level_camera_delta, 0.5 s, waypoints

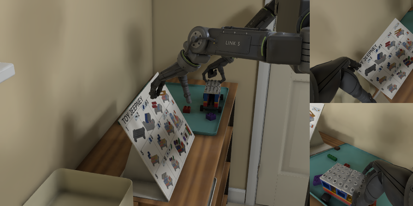R 257 674 1711, -9 92 -39, -98 0 21, 36, tips 12 7 96, 13 72 97, 5 38 53, -8 36 47, -18 35 43. L 44 451 1037, 0 100 0, 88 0 -48, 81, tips 13 10 103, 18 -89 104, 3 -90 105, -11 -90 102, -24 -88 86. Base. Camera 1570, 0 41 91, 100 1 0

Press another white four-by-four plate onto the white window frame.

R500498500500500500485t500512499i501488498m500500500r500500500l500500500 L500500500 B500500500
